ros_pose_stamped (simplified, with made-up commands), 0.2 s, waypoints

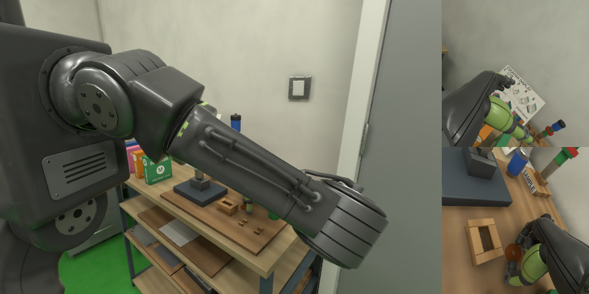R 437 -269 808, 0 -1 -100, 91 41 0, 21, tips 16 18 107, 18 65 108, 6 43 74, -10 40 66, -21 39 60. L 429 299 1220, 53 -81 -25, -84 -54 -3, 96, tips 15 12 123, 21 -106 124, 4 -106 125, -13 -107 122, -28 -104 102. Base. Camera -175 -440 1213, 88 38 -29, 39 -92 -1
right_pose: {position: {x: 0.4371, y: -0.2695, z: 0.8080}, orientation: {x: 0.543, y: 0.840, z: -0.003, w: 0.004}}
right_gripper: {position: 0.0209}
right_thumb: {thumb_x: 0.0163, thumb_y: 0.0183, thumb_z: 0.1070}
right_index: {index_x: 0.0176, index_y: 0.0650, index_z: 0.1078}
right_middle: {middle_x: 0.0061, middle_y: 0.0434, middle_z: 0.0743}
right_ring: {ring_x: -0.0099, ring_y: 0.0400, ring_z: 0.0663}
right_little: {little_x: -0.0214, little_y: 0.0393, little_z: 0.0596}
left_pose: {position: {x: 0.4292, y: 0.2985, z: 1.2196}, orientation: {x: 0.691, y: -0.385, z: 0.543, w: 0.283}}
left_gripper: {position: 0.0960}
left_thumb: {thumb_x: 0.0150, thumb_y: 0.0120, thumb_z: 0.1231}
left_index: {index_x: 0.0211, index_y: -0.1056, index_z: 0.1242}
left_middle: {middle_x: 0.0040, middle_y: -0.1062, middle_z: 0.1253}
left_ring: {ring_x: -0.0126, ring_y: -0.1069, ring_z: 0.1215}
left_little: {little_x: -0.0281, little_y: -0.1044, little_z: 0.1022}
base: {forward: 0.0000, left: 0.0000, turn_left: 0.000}

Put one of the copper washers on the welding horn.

right_pose: {position: {x: 0.4358, y: -0.2703, z: 0.8060}, orientation: {x: 0.544, y: 0.839, z: -0.004, w: 0.001}}
right_gripper: {position: 0.0051}
right_thumb: {thumb_x: 0.0163, thumb_y: 0.0234, thumb_z: 0.1059}
right_index: {index_x: 0.0179, index_y: 0.0623, index_z: 0.1076}
right_middle: {middle_x: 0.0061, middle_y: 0.0434, middle_z: 0.0713}
right_ring: {ring_x: -0.0099, ring_y: 0.0400, ring_z: 0.0633}
right_little: {little_x: -0.0209, little_y: 0.0393, little_z: 0.0571}
left_pose: {position: {x: 0.4293, y: 0.2984, z: 1.2196}, orientation: {x: 0.690, y: -0.387, z: 0.542, w: 0.284}}
base: {forward: -0.0005, left: 0.0001, turn_left: 0.000}
